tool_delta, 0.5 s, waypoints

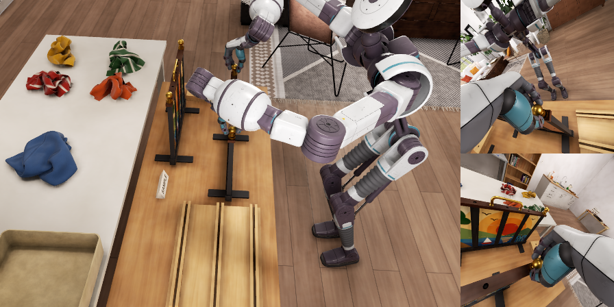R 65 1058 1732, 1 100 0, -69 0 72, 21, tips 22 37 153, 34 78 154, 9 78 154. L 48 1057 1294, 0 100 0, -87 0 -49, 22, tips 20 -37 153, 34 -80 155, 9 -78 154. Base. Camera 1453, 3 67 74, 100 -4 0

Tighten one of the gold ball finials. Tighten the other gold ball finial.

R498501499500500393512t499494500i500506500m500507500 L502500499499500396508t501504500i500496500m500496500 B500500500
